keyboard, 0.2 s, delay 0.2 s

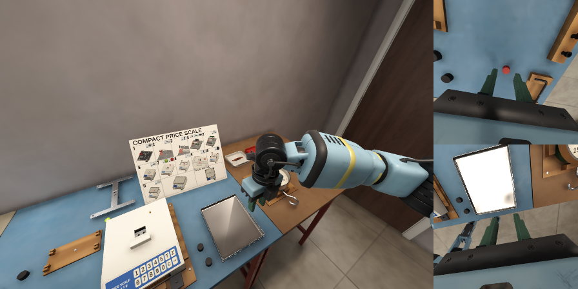R 128 416 287, 0 100 1, 88 0 48, 33. L -531 561 21, 0 100 -1, 48 -1 -88, 36. Base. Camera 602, 0 55 84, 100 0 0

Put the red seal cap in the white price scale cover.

R> x1 L> f3
